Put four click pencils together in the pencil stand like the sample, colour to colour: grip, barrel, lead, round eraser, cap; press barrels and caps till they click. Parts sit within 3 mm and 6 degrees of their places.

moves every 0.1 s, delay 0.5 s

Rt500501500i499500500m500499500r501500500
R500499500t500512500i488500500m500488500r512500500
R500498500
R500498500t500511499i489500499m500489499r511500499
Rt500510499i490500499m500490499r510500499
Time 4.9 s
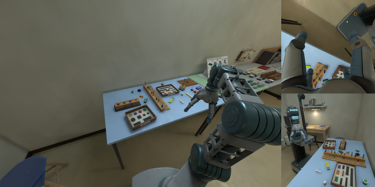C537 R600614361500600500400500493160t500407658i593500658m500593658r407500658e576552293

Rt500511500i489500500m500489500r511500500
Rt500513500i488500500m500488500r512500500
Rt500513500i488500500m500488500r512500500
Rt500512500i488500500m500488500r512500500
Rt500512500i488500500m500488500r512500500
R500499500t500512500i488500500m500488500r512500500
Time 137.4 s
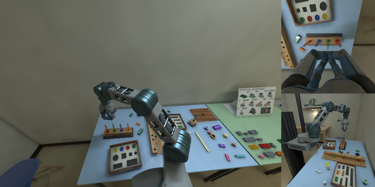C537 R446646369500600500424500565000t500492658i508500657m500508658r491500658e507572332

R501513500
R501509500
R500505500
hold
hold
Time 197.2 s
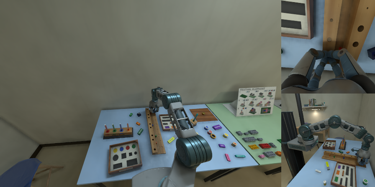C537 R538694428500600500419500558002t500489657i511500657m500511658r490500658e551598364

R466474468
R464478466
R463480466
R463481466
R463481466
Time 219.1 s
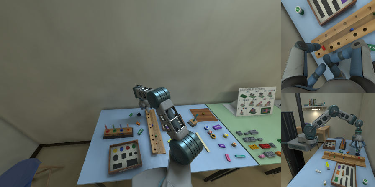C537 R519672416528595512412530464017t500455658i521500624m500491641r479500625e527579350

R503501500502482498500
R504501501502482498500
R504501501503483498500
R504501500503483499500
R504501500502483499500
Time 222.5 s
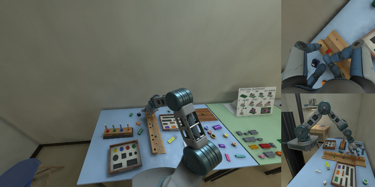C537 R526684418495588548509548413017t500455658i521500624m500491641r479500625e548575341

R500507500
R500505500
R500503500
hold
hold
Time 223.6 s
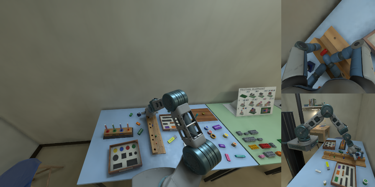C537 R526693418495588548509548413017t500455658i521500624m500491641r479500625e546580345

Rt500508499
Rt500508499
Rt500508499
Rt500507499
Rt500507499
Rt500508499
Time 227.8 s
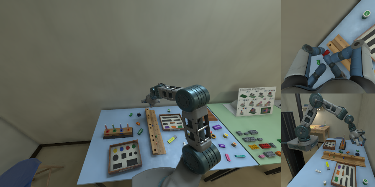C537 R526650418490588546499546411003t500474657i521500624m500496644r479500625e557561327

R469500483498507514500
R469500482499507514500
R469501482500507513500
R470501482501507513500
R469500482501507514500
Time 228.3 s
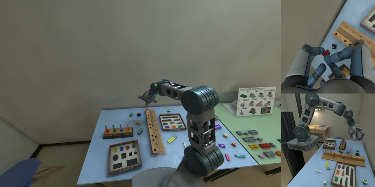C537 R513643411474586543477538410003t500474657i521500624m500496644r479500625e559559322

R470500483502507514500
R469500482502507513500
R469501482503507513500
R469501482504508513500
R469501482504508513500
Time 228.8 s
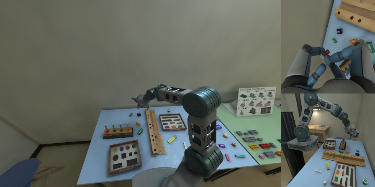C537 R496643401460578548456529415003t500474657i521500624m500496644r479500625e557558317

R468501482504507513500
R468502482505507512500
R469501482506508512500
R469501481507508512500e466513491
R468501482507508512500e463518488
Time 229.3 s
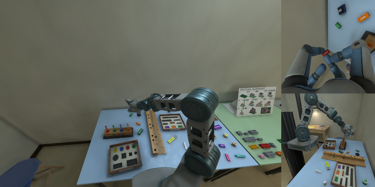C537 R479643392450564558439521424003t500474657i521500624m500496644r479500625e551557314

R468501482507508511500
R468501482508508511500
R468501482509508511500e452530483
R468501482509508511500e447531484
R467501482510508510500e447535482
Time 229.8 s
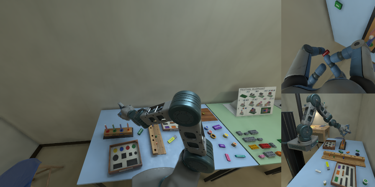C537 R462643383446546570426513434003t500474657i521500624m500496644r479500625e536563310

R468501483510509510500
R469501482511509510500
R470501483511508509500
R475502486509507507500
R482501491506505505500e483533492
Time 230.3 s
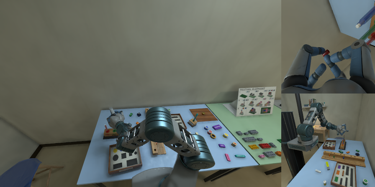C537 R445643374449525582416505446003t500474657i521500624m500496644r479500625e511577302

R491500495504503503500e495523495
hold
hold
hold
hold
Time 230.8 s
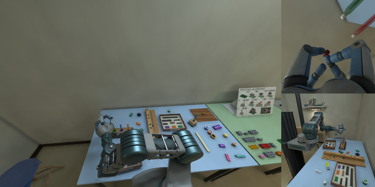C537 R430643365459503591409500459003t500475657i521500624m500496645r479500625e494598294

hold
hold
hold
hold
R500508500
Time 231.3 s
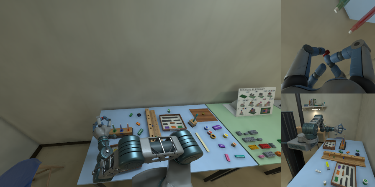C537 R429644365460500592408500460003t500475657i521500624m500496645r479500625e493601294

R500516500e498514500
R500520500e500520499
R500519500e500520499
R500518500e498517499
R499521500e498518500
R500520500
R501519500
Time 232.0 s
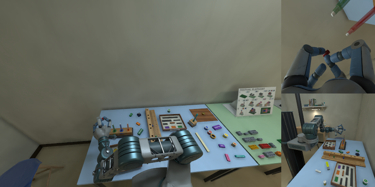C537 R429646365460500592408500460003t500475657i521500624m500497645r479500625e493604293

R500509500
R500504500e503505500
Re505502500
hold
hold
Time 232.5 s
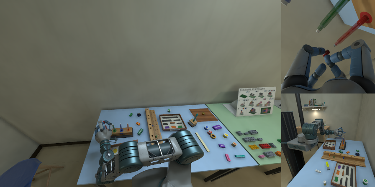C537 R429657365460500592408500460003t500475657i521500624m500497645r479500625e491614293

hold
hold
hold
hold
hold
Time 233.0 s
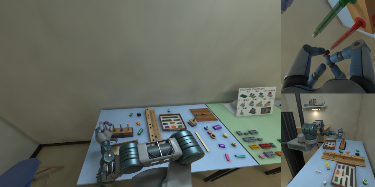C537 R429660365460500592408500460003t500475657i521500624m500497645r479500625e492616293

hold
R501501499
R501503499
R500506500
R500506501
R500505501499500499500
R500502501494500497500
R499500502488500495500e511473503
R499498502485500494500
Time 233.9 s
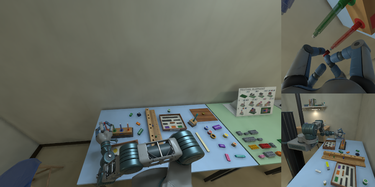C537 R429660365460500592408500460003t500475657i521500624m500497645r479500625e492617293

R500498502485500494500e509462507
R499500502486500493500e503463509
R499499502488500494500
R499499501493500497500e500480506
R500501501497500499500
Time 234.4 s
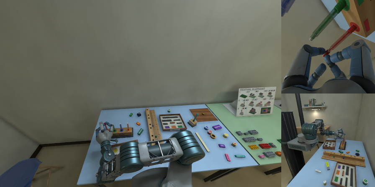C537 R428664365461512591408500461003t500475657i521500624m500497645r479500625e495610294

hold
R501502500501500500500
R501502499507500503500
R500503498512500506500
R500503497515500507500
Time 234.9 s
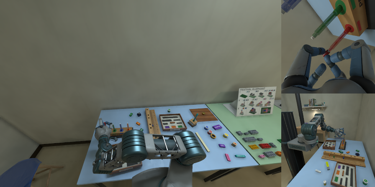C537 R428663366462532587408500460003t500475657i521500624m500497645r479500625e495596298

R502503496516500507500
R501503497514500506500
R501502498511500505500
R501501499507500503500
hold
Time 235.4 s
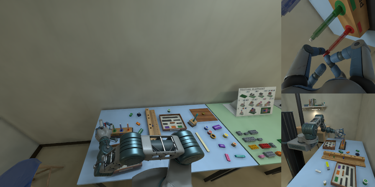C537 R428664366461521590408500460003t500475657i521500624m500497645r479500625e492606295

hold
hold
hold
hold
hold
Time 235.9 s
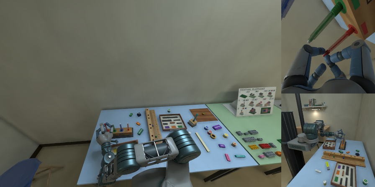C537 R429665365460500592408500460003t500475657i521500624m500497645r479500625e490619293

R500502500
R501504500
hold
Re512508501
hold
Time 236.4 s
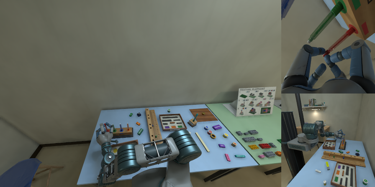C537 R429665365460500592408500460003t500475657i521500624m500497645r479500625e490619293

hold
hold
R499500500
hold
hold
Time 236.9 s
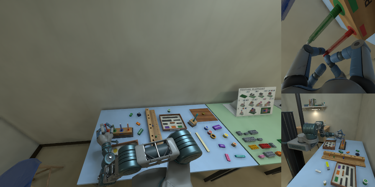C537 R429665365461500592408500461003t500475657i521500624m500497645r479500625e493622293

hold
Rt500491499m500492494
Rt500493498
Rt500494497m500491493
Rt500492498m500492493
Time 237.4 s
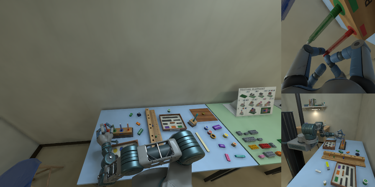C537 R429666365460500592408500460003t500475657i521500624m500497645r479500625e493622293

Rt500493500
Rt500495502m500496497
Rt500505502m500505504
Rt500506502m500506505
Rt500505501
Rt500501501m500502502
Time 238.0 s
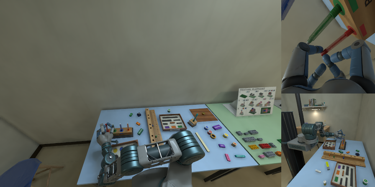C537 R429665365460500592408500460006t500463654i521500624m500488638r479500625e493622293

hold
hold
hold
R499500500
R498499499
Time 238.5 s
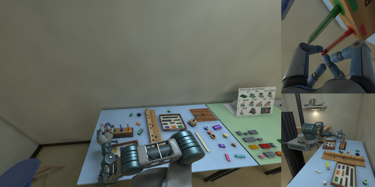C537 R429665365460500592408500460006t500466657i521500624m500491641r479500625e493622293

R499496498
R500491497
R502487496
R503484495
R508479496498503499500
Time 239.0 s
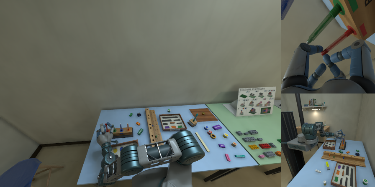C537 R428665365460500592408500460007t500466658i521500624m500491641r479500625e492622293

R514477498495506498500
R521484499492510497500
R526493499489512497500
R528498499488513497500e502474498
R529499499488514497500e499470501
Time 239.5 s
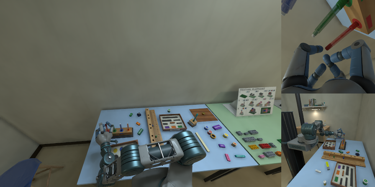C537 R430658363462501592408500462007t500466658i521500624m500491641r479500625e495615291

R529499500488514497500e497470503
R529499500488514498500e500473504
R529498500488515499500e501474506
R529500500487515500500e501473509
R528500500487514500500e503473510
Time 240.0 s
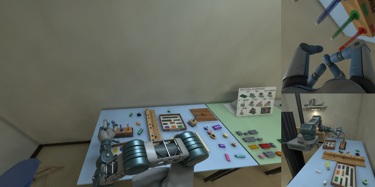C537 R444654362481520596402499481007t500466658i521500624m500491641r479500625e498599290

R529499500488514500500e505474511
R530498500488514501500e506473513
R529499500487514502500e510476514
R529499501488514503500e514479514
R530499501488514503500e517483514
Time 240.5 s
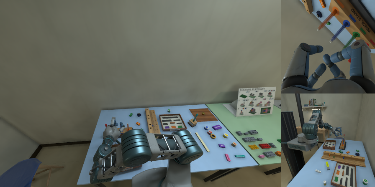C537 R460655362505541591400500506007t500466658i521500624m500491641r479500625e499585293

R529499501488514503500
R529499501488514504500
R530499501489514505500
R530499501489514505500
R530499501489514506500
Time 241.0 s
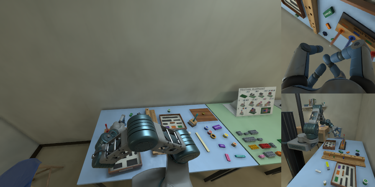C537 R476654361524560576405499530007t500466658i521500624m500491641r479500625e506573300

R530499501489514506500
R530499501490513507500
R530499501490513507500
R530499500491513508500
R530499500491513509500
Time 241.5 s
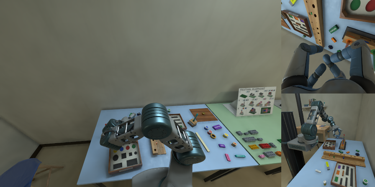C537 R492654361534576555415499553007t500466658i521500624m500491641r479500625e519567306

R530499500491514509500
R531499501491514509500
R531500501492513509500
R531499501493513510500e534497493
R531499500494513511500
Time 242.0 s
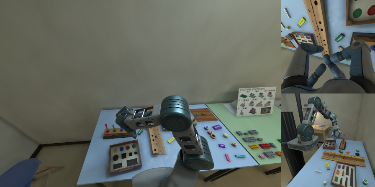C537 R508654360533589532431499572007t500466658i521500624m500491641r479500625e536561309

R531500500494513511500
R530502501494514511500
R528506501495514511500
R522514500496513512500
R514524500496512511500
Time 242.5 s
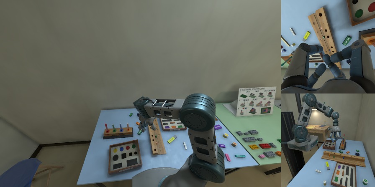C537 R523654360522597513451500587007t500466658i521500624m500491641r479500625e553559307

R506536500497508508500
R502545500499504504500
R500547500
R500544500e489518518
R500535500500500501500
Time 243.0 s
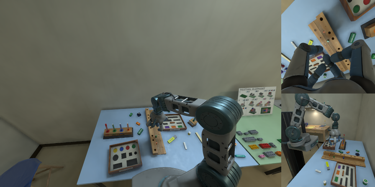C537 R535660360504600501473500596007t500466658i521500624m500491641r479500625e565559306

R500523500
R500511500
hold
R500500500
hold
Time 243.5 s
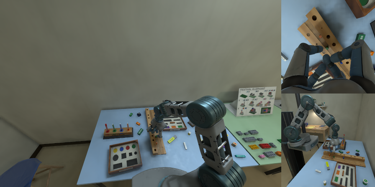C537 R536683360500600500477500597007t500466658i521500624m500491641r479500625e561567315

hold
hold
Rt500514500m500516511
hold
Rm500516511
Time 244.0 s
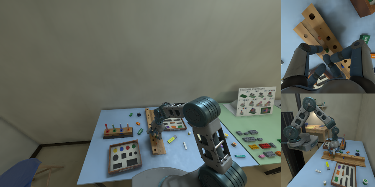C537 R536686360499600500477500597007t500466658i521500624m500491641r479500625e560568316

Rm500516508
Rm500515506
Rt500501500
hold
hold
hold
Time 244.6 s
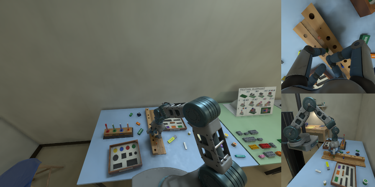C537 R536686360499600500477500597009t500479658i521500624m500507652r479500625e560568316

hold
hold
hold
R501510498
R503519497
R503522497
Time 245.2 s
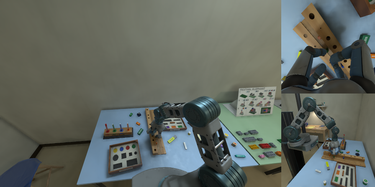C537 R536686360499600500477500597021t500480658i521500624m500520657r479500625e560568316

R501518499
R500511500
hold
hold
hold
Rt500506500m500494500
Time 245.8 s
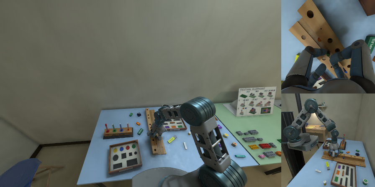C537 R537694359500600500477500597021t500480658i521500624m500520657r479500625e558572320

hold
hold
Rm500497500
Rt500502500m500497500
Rt500503499m500496500
Rm500495500
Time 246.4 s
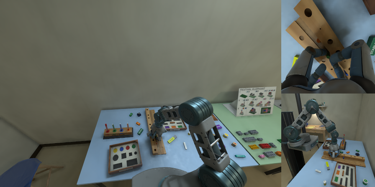C537 R537695359499600500477500597013t500484658i521500624m500517657r479500625e558572320

Rt500504498m500494499
Rm500493497
Rt500504497m500493496
hold
hold
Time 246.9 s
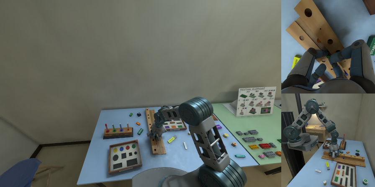C537 R537695359499600500477500597010t500486658i521500624m500514659r479500625e558572320

R499489500
R496477500
R486465501500498500500
R476460502500497499500
R465462504500495499500e492491490
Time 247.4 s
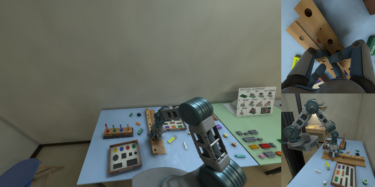C537 R537695359499600500477500597009t500486657i521500624m500514658r479500625e558572320

R459467504500494500500
R454472504499494500500
R452475505499494500500
R450479506500494500500
R450481505500494500500
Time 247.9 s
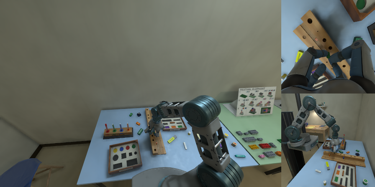C537 R528678360500600500473500596009t500486657i521500624m500514658r479500625e558565314

R449483505500493500500
R449484505500493500500
R449485505500493500500e471511512
R449485505500493501500
R449485505500493501500
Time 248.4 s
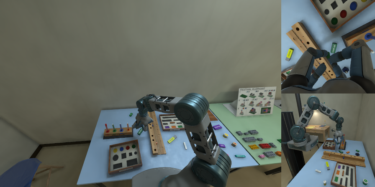C537 R502665362500600500462500593009t500486657i521500624m500514658r479500625e547565318

R448485505501493500500
R448486505501493500500
R449489505500494500500
R453496505500494500500
R460504504500495501500
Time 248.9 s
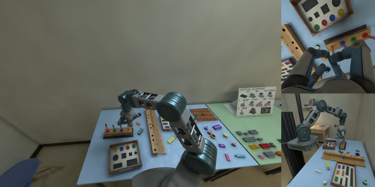C537 R475656365500600499451500587009t500486657i521500624m500514658r479500625e531570325

R474510502501497501500
R488513501
R496510500e497507500
R500504500500499500500e501506500
R501500500e501502500
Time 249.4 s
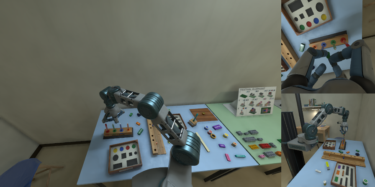C537 R450652368500600499441501581009t500486657i521500624m500514658r479500625e512577332

hold
hold
hold
hold
hold
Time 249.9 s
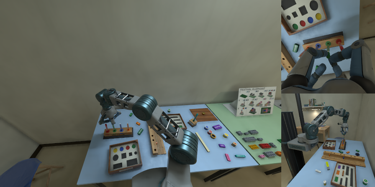C537 R446656368500600500440500580009t500486657i521500624m500514658r479500625e508580333

R500503502
R500506503
R500507502
R500507501
R500506500
R500505500501500501500
R502503499503500506500
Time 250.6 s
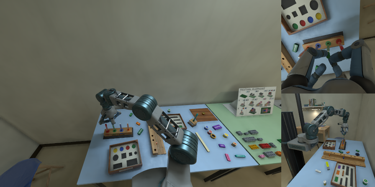C537 R446657369500600500440500580009t500486657i521500624m500514658r479500625e508580333

R504501498506500512500
R506500497508501514500
R505500497508500514500
R504501497507500513500
R504501498506500511500
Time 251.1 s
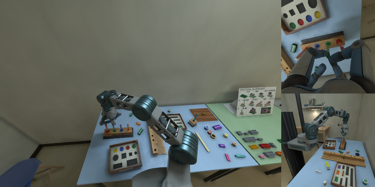C537 R447661369497600502440497580009t500486657i521500624m500514658r479500625e510580332

R503501499503500507500
R500502500501500503500
R500502500
R500502500499500499500
R498501501497500494500
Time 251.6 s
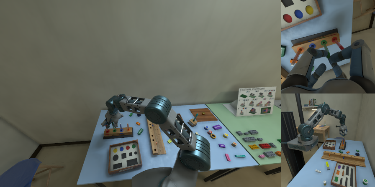C537 R448661368474595515444472578009t500486657i521500624m500514658r479500625e524575324

R495501503494500488500
R494501503492500485500
R495501503491500485500
R497501502493500487500
R497501501495500490500
